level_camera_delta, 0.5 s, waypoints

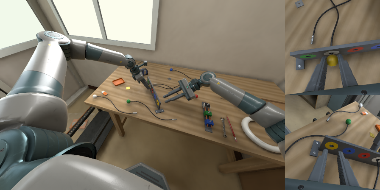R 159 484 423, -78 62 -1, -22 -26 94, 26. L 41 509 583, 49 87 11, 23 -1 -97, 28. Camera 557, 0 72 69, 100 0 0

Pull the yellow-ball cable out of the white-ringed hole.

R500500500 L452499495499509507472
